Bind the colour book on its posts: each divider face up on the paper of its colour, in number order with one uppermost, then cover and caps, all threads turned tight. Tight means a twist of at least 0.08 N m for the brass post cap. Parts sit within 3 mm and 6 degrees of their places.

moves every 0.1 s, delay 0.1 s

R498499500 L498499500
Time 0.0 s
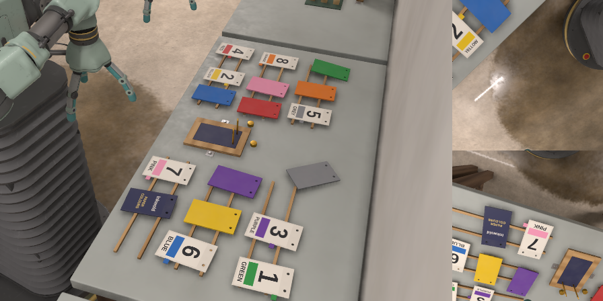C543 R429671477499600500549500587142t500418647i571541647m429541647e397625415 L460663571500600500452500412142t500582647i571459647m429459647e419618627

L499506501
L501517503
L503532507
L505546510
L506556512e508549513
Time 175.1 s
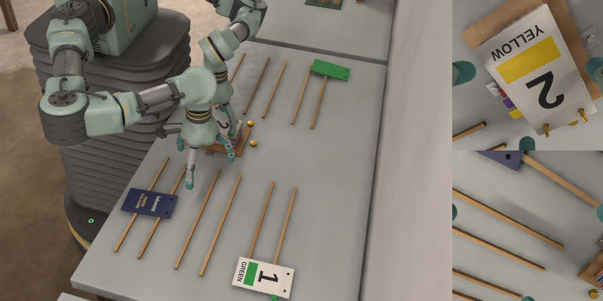C543 R488714467500600500529500596136t500423646i565538647m434538647e426651435 L498720515500600500530500595109t500565646i552469647m448469647e519672581

L543489541500502500500
L551494548500503500500m499500500
L553497551500503500500
L554499551500503500500t500499500
L554501551500503500500
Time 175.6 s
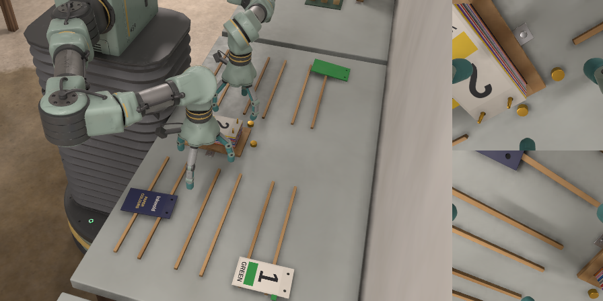C543 R488714467500600500529500596136t500423646i565538647m434538647e426651435 L517717532500600500533500594110t500564646i554468647m446468647e529667601

L554503551500504500500
L554505551500504500500
L554507551500504500500
L554507551500503500500
L554508551500503500500
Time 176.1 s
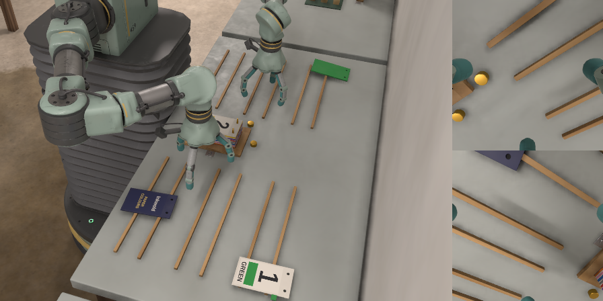C543 R488714467500600500529500596136t500423646i565538647m434538647e425651435 L537719549500600500537500593110t500563646i554468647m446469647e533666618

L554507551500503499500
L554507551500503499500
L555507551500504499500
L555507551
L554508551500504500500
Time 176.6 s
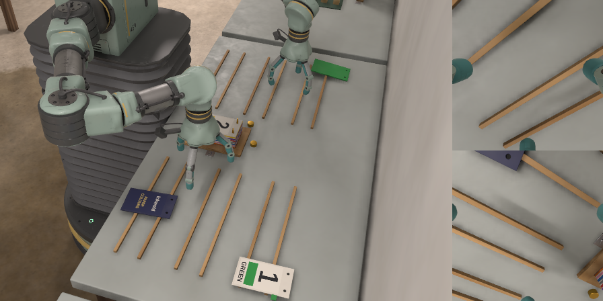C543 R488714467500600500529500596136t500423646i565538647m434538647e425651435 L560722570500600500542500591110t500563646i554468647m446469647e533664636

L554507551
L554507551500504500500
L554507550500504499500
L553508550
L549507547500503499500
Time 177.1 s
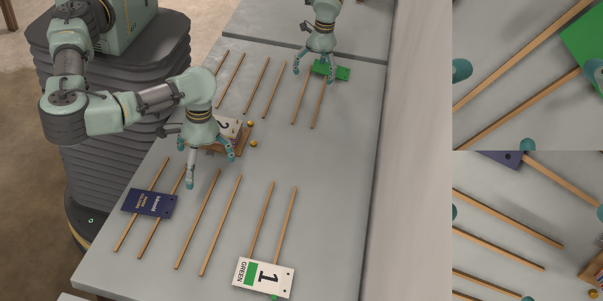C543 R488714467500600500529500596136t500423646i565538647m434538647e425651435 L580725587500600500546501589110t500563646i554468647m446469647e533663640

L540505538
L528503528500502499500
L515501516
L506500508
hold
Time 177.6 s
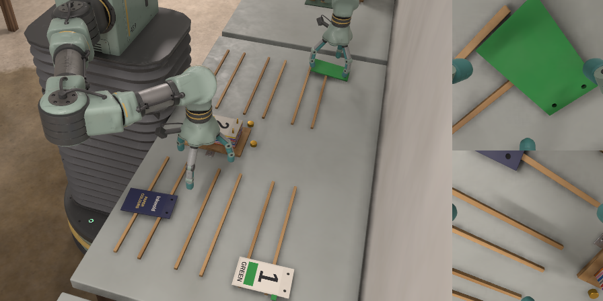C543 R488714467500600500529500596136t500423646i565538647m434538647e425651435 L594727600500600499548500588110t500563646i554468647m446469647e533663637

hold
L499499501
hold
Lt500507500i483510500m516510500
hold
Lt500507501m514508500
Lt500505501
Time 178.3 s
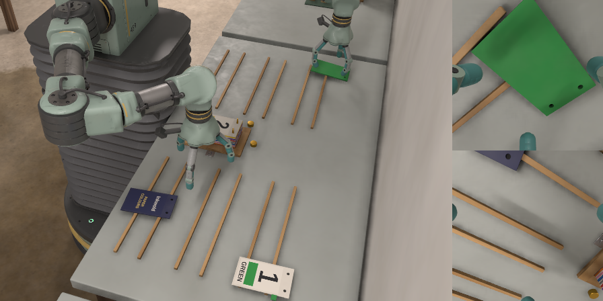C543 R488714467500600500529500596136t500423646i565538647m434538647e425651435 L594728600500600500548500588093t500569646i541476647m459477647e533663637

Lt500503500
Lt500502500
Lt500502500
Lt500502500
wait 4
L498498501
hold
hold
hold
L494500500501495502500
L489502500501490505500
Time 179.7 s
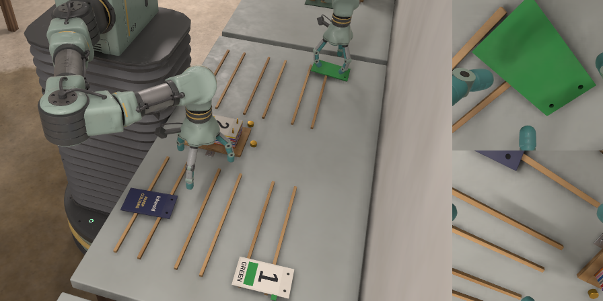C543 R488714467500600500529500596136t500423646i565538647m434538647e425651435 L594727600500600500548500588092t500575647i538478647m462478647e533663637

L486503501502486507500
L486505502501485507500
L489508502501488505500
L493513501
L496517501
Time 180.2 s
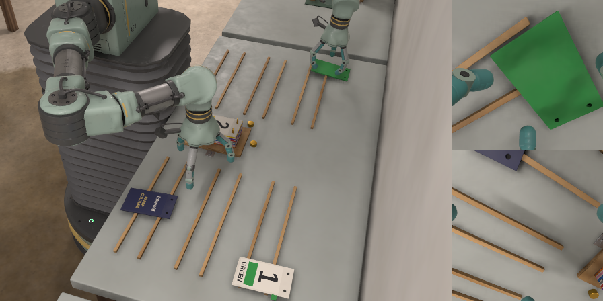C543 R488714467500600500529500596136t500423646i565538647m434538647e425651435 L590729600493600501534501594092t500575647i538478647m462478647e533664636

L498518501
L499513502
L499508502
L499503502
hold
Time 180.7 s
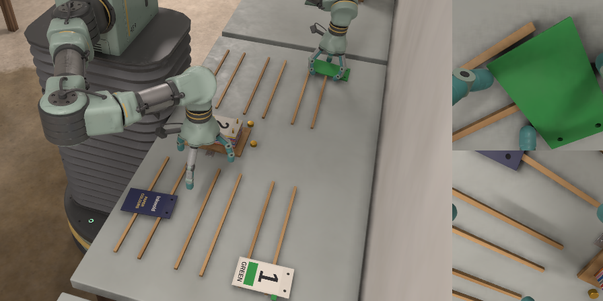C543 R488714467500600500529500596136t500423646i565538647m434538647e425651435 L589735600492600501532501595092t500575647i538478647m462478647e533667635

hold
hold
Lt500481500i502499500m498499500
Lt500478500
Lt500480499i502499500
Lt500495500i494506499m506505499
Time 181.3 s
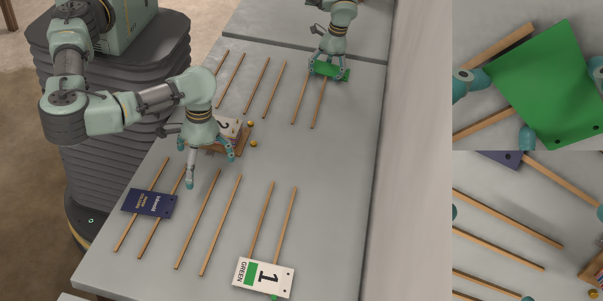C543 R488714467500600500529500596136t500423646i565538647m434538647e425651435 L589736600492600501532502595087t500563647i539475647m462475647e533667635

Lt500495500i489510498m509509498
Lm511510498
Lt500492501i493508499m508509499
Li497506499m505508499
Lt500490501i498506499m502507499
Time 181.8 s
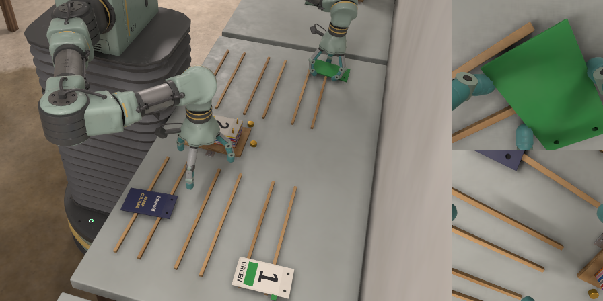C543 R488714467500600500529500596136t500423646i565538647m434538647e425651435 L589736600492600501532502595080t500565646i532478646m468478646e533667635

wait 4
Li499506499m502507499
hold
hold
L498500501
L498501501
hold
Li500507500m501508499
hold
hold
L498499502
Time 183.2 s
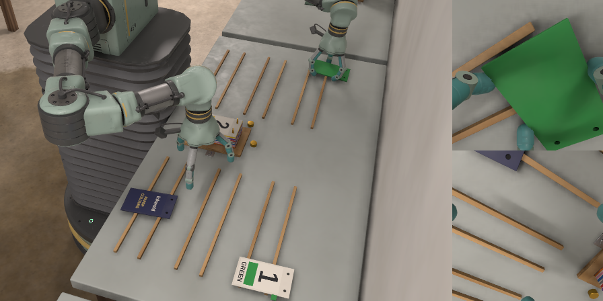C543 R488714467500600500529500596136t500423646i565538647m434538647e425651435 L589736600493600501532502595081t500565646i534478646m467478646e533668635

L498496501
L495490500500499499500
L491485498499499497500
L484485496498499494500
L477489494497498493500e493505535
L473494492497498492500e492511533
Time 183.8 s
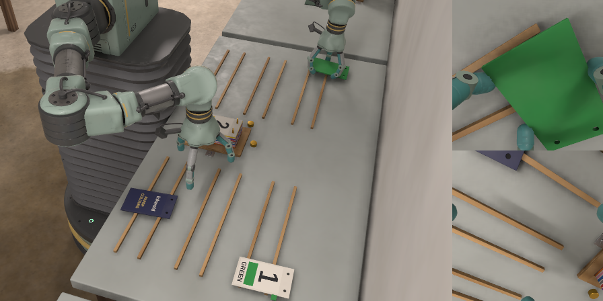C543 R488714467500600500529500596136t500423646i565538647m434538647e425651435 L588733600495600500531501595081t500565646i534478646m467478646e533666640

L473496492497498493500
L480497494
hold
hold
L498499500
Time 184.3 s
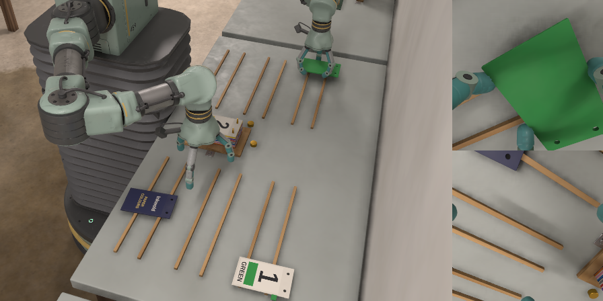C543 R488714467500600500529500596136t500423646i565538647m434538647e425651435 L579731597503600497529502596081t500565646i534478646m467478646e530669651

hold
hold
L490496492
L481493482
L470490471
L463488465
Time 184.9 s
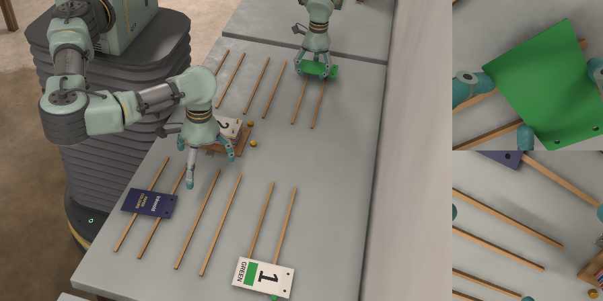C543 R488714467500600500529500596136t500423646i565538647m434538647e425651435 L576731594503600497529502596081t500565646i534478646m467478646e530669651

L459487462
L457487460
L457486460
L457486460
L457486460
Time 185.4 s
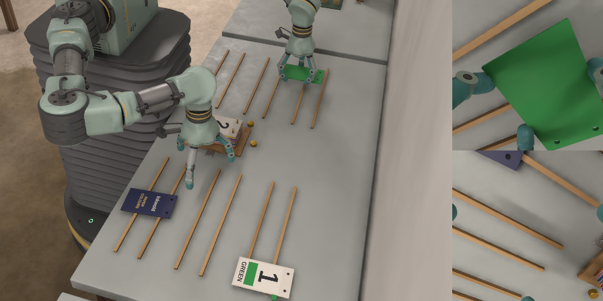C543 R488714467500600500529500596136t500423646i565538647m434538647e425651435 L561726579503600497529502596081t500565646i534478646m467478646e531669647

L458486460
L458486460
L458486460
L457486460
L457487461
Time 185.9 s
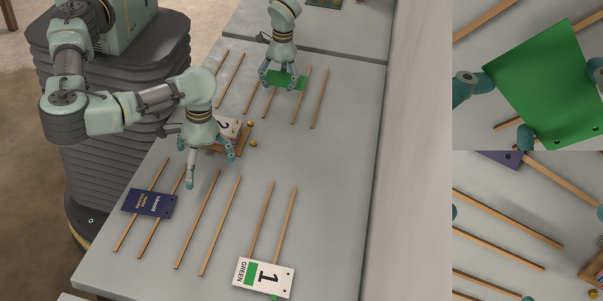C543 R488714467500600500529500596136t500423646i565538647m434538647e425651435 L543721561503600497529502596081t500565646i534478646m467478646e533668633

L457487460
L457488461
L457490460
L457492460
L457494459
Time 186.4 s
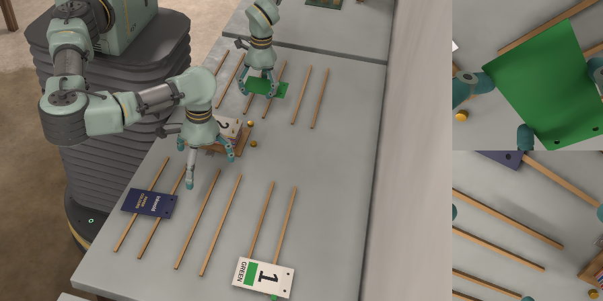C543 R488714467500600500529500596136t500423646i565538647m434538647e425651435 L526717546503600497529502596081t500565646i534478646m467478646e533667617

L457496460
L457498460
L457498460
L456499460
L456499459
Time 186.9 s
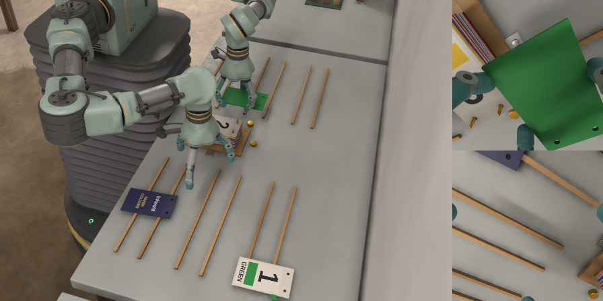C543 R488714467500600500529500596136t500423646i565538647m434538647e425651435 L509716530503600497529502596081t500565646i534478646m467478646e528668598

L456500460
L459502462
L467505470
L477508479
L487507489
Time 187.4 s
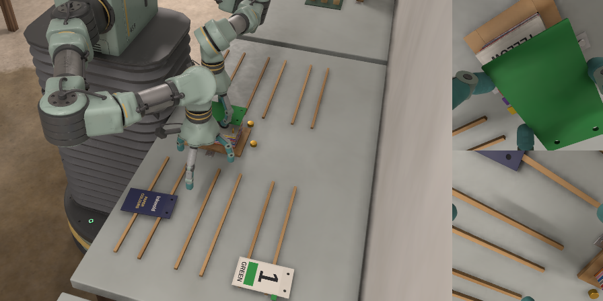C543 R488714467500600500529500596136t500423646i565538647m434538647e425651435 L495718517503600497529502596081t500565646i534478646m467478646e521669583

hold
hold
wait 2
L500500501
L500502501
L500504501
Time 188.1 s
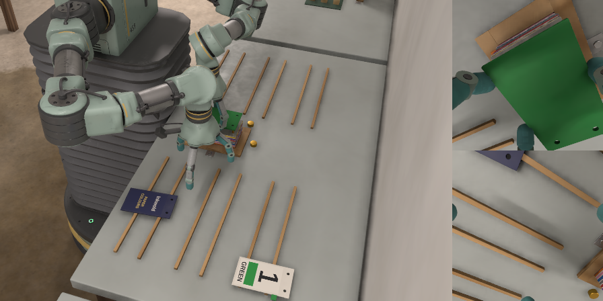C543 R488714467500600500529500596136t500423646i565538647m434538647e426651435 L493719514503600497529502596081t500565646i534478646m467478646e519670580

L500506502
L499509502
L499511502
L499509501
hold
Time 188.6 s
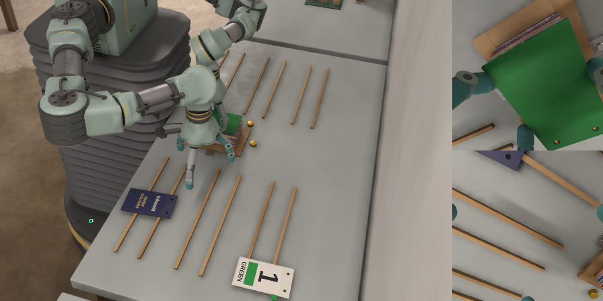C543 R488714467500600500529500596136t500423646i565538647m434538647e426651435 L493723515503600497529502596081t500565646i534478646m467478646e519673581

hold
hold
hold
L499499501500500501500
hold
hold
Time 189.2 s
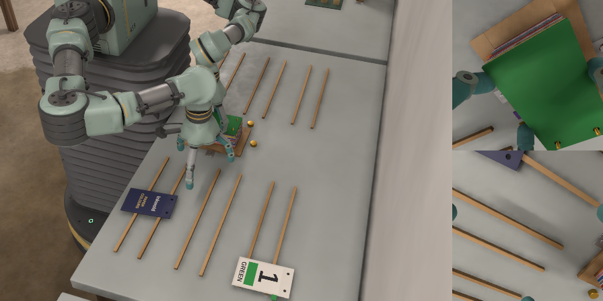C543 R488714467500600500529500596136t500423646i565538647m434538647e426651435 L493724514503600496529503596081t500566646i534478646m467478646e519673581

L499499501501500501500
hold
hold
hold
Lt500492501i499505499m501504500
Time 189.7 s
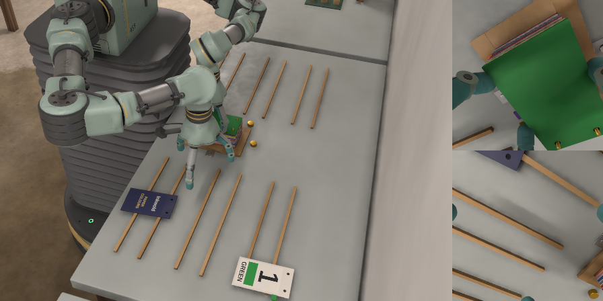C543 R488714467500600500529500596136t500423646i565538647m434538647e426651435 L493723514502600497529502596081t500566646i534478646m467478646e519673581

L499498501t500497500i500502500m500502500
L499496501t500501500i501500500m499500500
L499492501t500502500i502499500m498499500
L499485501t500503500i504498500m497498500
L500479505t500503500i505498500m496498500
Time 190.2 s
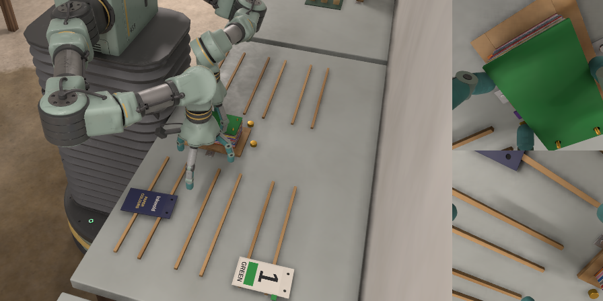C543 R488714467500600500529500596136t500423646i565538647m434538647e426651435 L493723514502600497529502596085t500568646i534478646m466477646e519672580

L506479520t500507500i518491500m482491501
L513484540t500512500i525487500m475488501
L519490556t500511501i525487500m474487501e525501551
L522494566t500506501e525504559
L523497570501501501500t500500501m492496499
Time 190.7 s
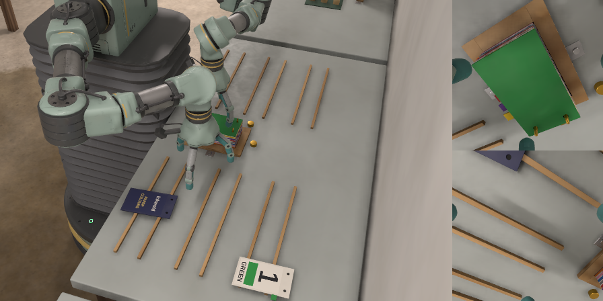C543 R488714467500600500529499596136t500423646i565538647m434538647e426651435 L497716525502600497529502596134t500582646i562464647m439464647e526670593

L523498571t500496500
L523497571t500495500i501500500
L523497571t500496500
L523496571502500500500
L523497572502501501500
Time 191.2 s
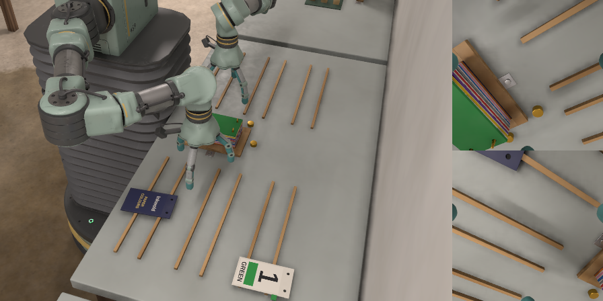C543 R488714467500600500529500596136t500423646i565538647m434538647e425651435 L506716550501600497530502595137t500577647i566462647m434462647e532670615

L523496572
L523497571
L523497570
L522497567501500500500
L518497556
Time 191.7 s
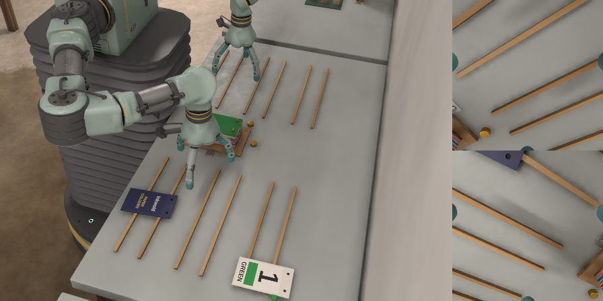C543 R488714467500600500529500596136t500423646i565538647m434538647e425651435 L517715580501600499531501595137t500577647i566462647m434462647e530667651

L513497543
L507498525
hold
hold
hold
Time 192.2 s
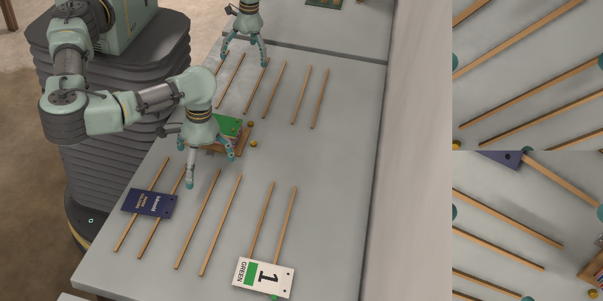C543 R488714467500600500529500596136t500423646i565538647m434538647e425651435 L521715593501600499531500595137t500577647i566462647m434462647e527666662

hold
B500496500
B501484502
B502468504
L498498497501500500500 B503455505
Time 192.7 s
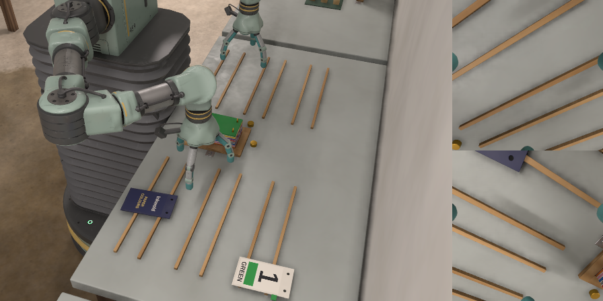C543 R488713464500600499528501596136t500423646i565538647m434538647e425651429 L520715590500600499530501595137t500577647i566462647m434462647e525665657

B503450505
B503454505
B502466504
B501484502
hold
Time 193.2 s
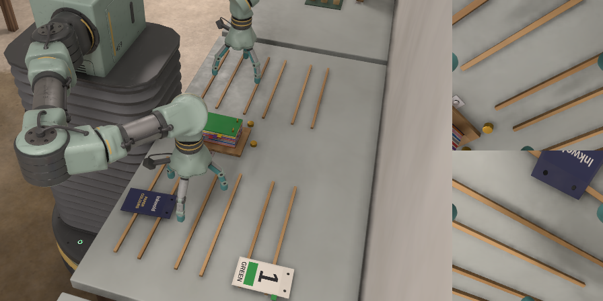C543 R484715442500600501527499596136t500423646i565538647m434538647e422651411 L515714569501600501529499596137t500577647i566462647m434462647e519665641

hold
hold
hold
hold
hold
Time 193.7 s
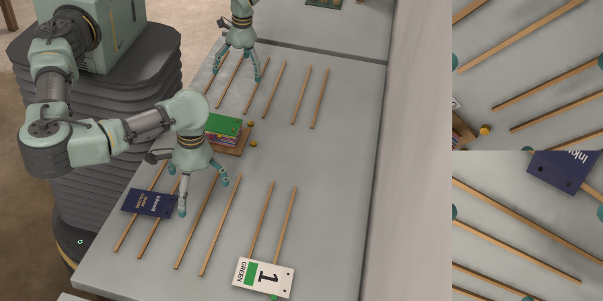C543 R485714445500600500527500596136t500423646i565538647m434538647e422651411 L515715572500600500529500596137t500577647i566462647m434462647e519665641

hold
hold
hold
hold
hold
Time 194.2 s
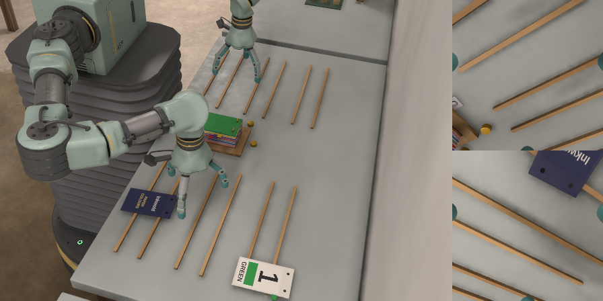C543 R485714445500600500527500596136t500423646i565538647m434538647e422651411 L515715572500600500529500596137t500577647i566462647m434462647e519665641

hold
Li501500500m499500500
Lt500502500i502499500m498499500
Lt500504500i504498500m496498500
Lt500505500i504497500m496498500
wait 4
R509502491 L510499496500495500500t500496500i497502500m503502500
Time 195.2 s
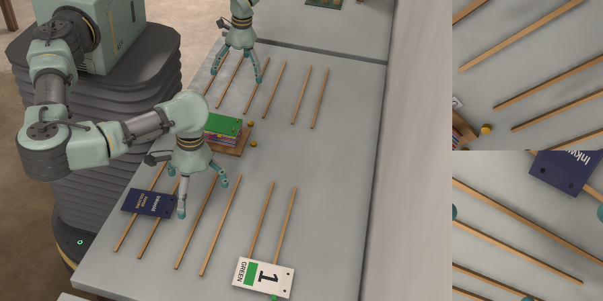C543 R485714445500600500527500596136t500423646i565538647m434538647e422651411 L515715571500600500529500596142t500582647i571459647m429459646e519665641

R520506481 L523499491500490500500t500488500i490506500m511506500
R535510468 L538499485500484500500i490506500
R544514460500499500500 L548500481500480500500t500491500i491506500m510506500
R550515454 L554500479500478500500t500494500i491506500m510506500
R552516452 L554500479500478500500t500494500i490506500m510506500
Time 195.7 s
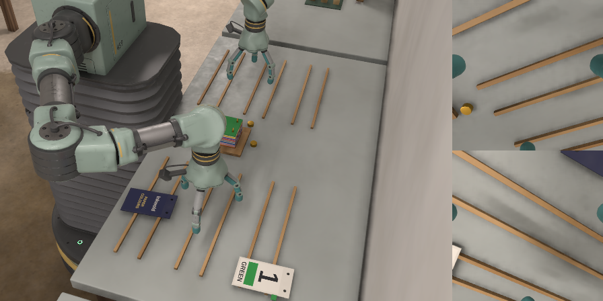C543 R495717435500600501527499596136t500423646i565538647m434538647e427652412 L526715567500600500513500599121t500569647i559466647m442466647e521665637

R552516452499499500500 L547499482500480500500t500494500i490505500m510506500
R552515452 L537499486499484499500t500494500i490505500m510506500
R551515453 L523499492499490499500t500493499i490506500m510506500
R549514455499499499500 Lt500492499i490506500m510506499
R541512462 Lt500491499i490506496m510506494
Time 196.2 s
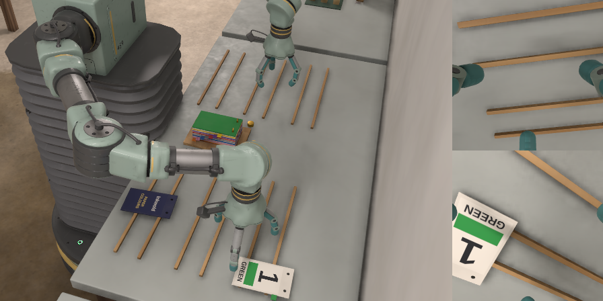C543 R515724416499600501526499597136t500423646i565538647m434538647e443655418 L542715560500600500490500600090t500558647i544475647m457475647e524665628

R532509471 Lt500491500i490506492m510506491
R520505482 Lt500491501i489506488m511506488
L499498501t500488495i490506489m510506491
Lt500488492i491505493m510505495
R500498500 Lt500489488i492505497m508504498
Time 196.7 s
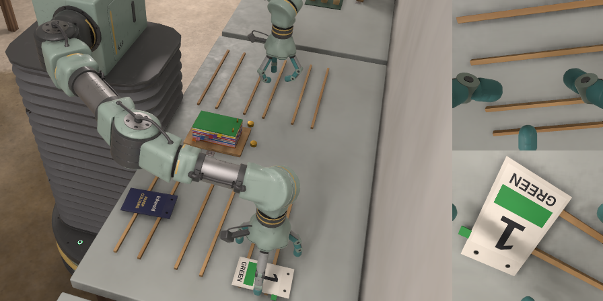C543 R526728406500600501525499597136t500423646i565538647m434538647e459658427 L543715560500600500489500599050t500540642i526485633m475486633e524665628

Lt500488490i495503499
Lt500490494i496502500
Lt500493498
Lt500495499
Lt500500501
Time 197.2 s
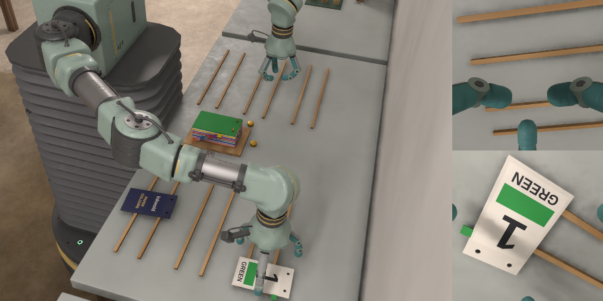C543 R526728406500600500525500597136t500423646i565538647m434538647e459658427 L543715560500600500489500599032t500526633i520488633m480488632e524665628

R498498502 Lt500503501i494504497m506504497
Lt500497500i500501500m500500501
Lt500496499i501500500m499500500
Lm497498501
hold
